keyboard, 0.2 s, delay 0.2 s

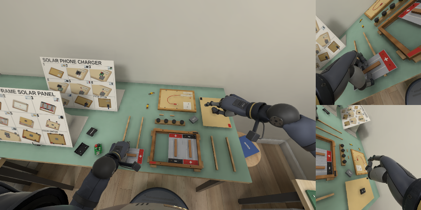R 273 487 342, -5 94 34, -71 -27 65, 0, tips 32 78 94, 29 109 121, 5 40 64, -10 37 59, -22 38 54. L -154 671 211, 0 100 0, -8 0 -100, 12, tips 17 -28 107, 18 -66 107, 7 -44 74, -10 -40 66, -21 -39 60. Base. Camera 677, 0 79 62, 100 0 0

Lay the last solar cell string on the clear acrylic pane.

L> x7 thumb 0 -3 0 index 0 3 0
